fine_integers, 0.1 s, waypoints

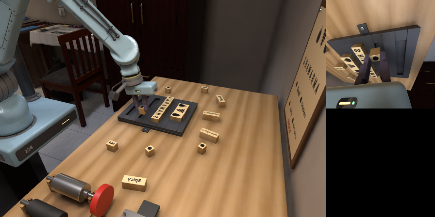R 529 165 60, 18 -1 -98, -98 2 -18, 21. Base. Camera 843 -388 449, -32 78 -54, 93 37 -1
52926,16504,6006,-21136,21482,-2053,2094,0,0,0

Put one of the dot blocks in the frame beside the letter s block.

52667,16616,5206,-21093,21526,-2078,1296,88,-1,0
